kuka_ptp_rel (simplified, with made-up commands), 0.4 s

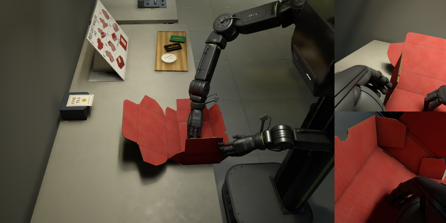R joints 62 28 -106 82 82 -29 -26, 453 -44 18, -1 -9 -100, 20 97 -9, 61, tips 13 3 105, 18 75 105, 3 77 105, -10 76 102, -23 77 91. L joints -35 -1 -6 131 10 -39 46, 363 104 130, 38 -66 -65, -86 -50 0, 61, tips 13 -3 104, 18 -77 105, 3 -76 105, -10 -76 102, -24 -77 91. Torso joints 821. Base. Camera 643 766 991, -5 -69 -72, -100 6 1

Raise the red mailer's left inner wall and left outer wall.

R: GRIP(63.8)
L: PTP_REL {A1 2.50, A2 -2.39, A3 -9.75, A4 -6.48, A5 -19.77, A6 -0.23, A7 10.75}
L: GRIP(60.6)
L: SET_index({index_x 0.2, index_y 0.9, index_z -0.1})
